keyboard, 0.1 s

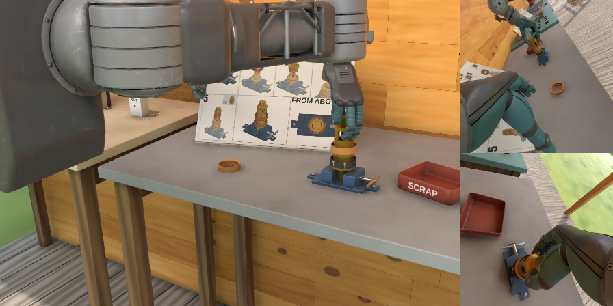R 233 351 1096, -4 96 26, 13 27 -95, 39, tips 15 20 125, 23 73 126, 6 75 125, -10 40 66. L -146 314 1305, 1 100 0, -96 1 29, 96, tips 15 12 123, 21 -106 124, 4 -106 125, -13 -107 122. Base. Camera 483, -1 34 94, 100 4 0

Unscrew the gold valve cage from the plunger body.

R> x17 thumb 1 15 -5 index -1 -8 -2 middle 0 -8 -3 ring 0 0 -2
